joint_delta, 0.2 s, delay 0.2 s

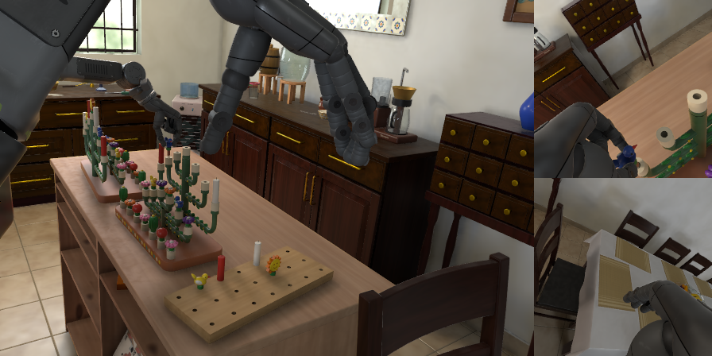R joints 116 54 -62 91 -97 109 -146, 438 -319 535, 0 0 -100, 100 0 0, 96, tips 15 -12 123, 21 106 124, 4 106 125, -13 107 122, -28 104 102. L joints 45 106 -57 73 125 -50 -17, 328 697 242, 4 -18 -98, -95 -31 1, 7, tips 15 -31 124, 16 -61 125, 7 -45 63, -10 -43 56, -22 -42 50. Torso joints 375. Base. Camera 352 -688 637, 19 92 -34, 98 -17 8

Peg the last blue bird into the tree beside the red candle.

L495494493501493510500493t501490497i501509498m500500500r500500500l500500500 B500500500
